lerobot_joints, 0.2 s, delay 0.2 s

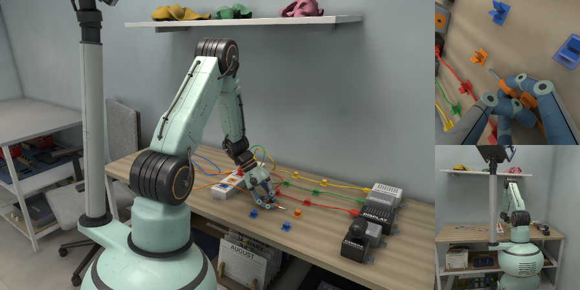R joints -8 33 122 115 -46 158, 373 -99 9, 0 -64 -77, 0 77 -64, 20, tips 0 29 102, 12 -2 143, -12 -2 143. Torso joints 228. Base. Camera -486 -518 622, 73 57 -37, 60 -80 -3
{"j1.pos": -8.5, "j2.pos": 32.5, "j3.pos": 121.5, "j4.pos": 114.8, "j5.pos": -45.9, "j6.pos": 157.7, "grip.pos": 14, "thumb_x.pos": 0.0, "thumb_y.pos": 28.8, "thumb_z.pos": 101.8, "index_x.pos": 12.1, "index_y.pos": -1.9, "index_z.pos": 143.0, "middle_x.pos": -12.2, "middle_y.pos": -2.1, "middle_z.pos": 143.2, "t1.pos": 228.3, "forward.pos": 0.0, "left.pos": 0.0, "turn_left.pos": 0.0}

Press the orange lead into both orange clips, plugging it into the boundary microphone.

{"j1.pos": -8.1, "j2.pos": 34.5, "j3.pos": 120.9, "j4.pos": 110.9, "j5.pos": -51.9, "j6.pos": 161.7, "grip.pos": 4, "thumb_x.pos": 0.0, "thumb_y.pos": 28.0, "thumb_z.pos": 100.8, "index_x.pos": -5.3, "index_y.pos": -1.2, "index_z.pos": 135.5, "middle_x.pos": 4.9, "middle_y.pos": -0.7, "middle_z.pos": 135.8, "t1.pos": 228.2, "forward.pos": 0.0, "left.pos": 0.2, "turn_left.pos": 0.0}
